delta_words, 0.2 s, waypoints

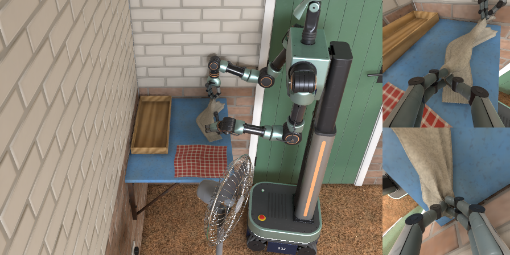R 130 1430 2086, 1 100 0, -82 1 58, 0, tips 0 -7 146, 12 6 147, -12 6 147. L 94 1426 1766, -37 63 68, 91 12 39, 0, tips 0 8 146, 12 -4 147, -12 -6 147. Base. Camera 2322, 0 63 78, 100 1 0

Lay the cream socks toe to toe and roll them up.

R right 19 down 24 near 3 tipaway 0 open 1t500513494i500491496m500490496 L right 19 down 25 near 3 tipaway 0t500489494i500510495m500508497 B500500500
